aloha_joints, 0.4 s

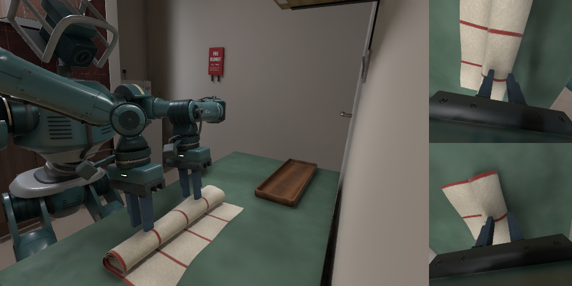R joints 120 16 -124 92 -66 62 -32, 495 -56 51, 14 2 -99, -98 -11 -14, 27. L joints 92 31 -86 100 84 -93 -14, 478 106 51, 14 3 -99, -98 -12 -14, 26. Torso joints 247. Base. Camera 862 -298 330, -60 76 -25, 78 63 5
[1.600, 0.547, -1.501, 1.754, 1.469, -1.625, -0.252, 0.24, 2.097, 0.272, -2.169, 1.606, -1.156, 1.090, -0.561, 0.24, 0.247, 0.000, 0.000, 0.000]

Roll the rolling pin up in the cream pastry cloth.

[1.621, 0.471, -1.506, 1.482, 1.476, -1.614, -0.446, 0.24, 2.007, 0.195, -2.128, 1.315, -1.108, 1.182, -0.742, 0.24, 0.242, 0.000, 0.000, 0.000]
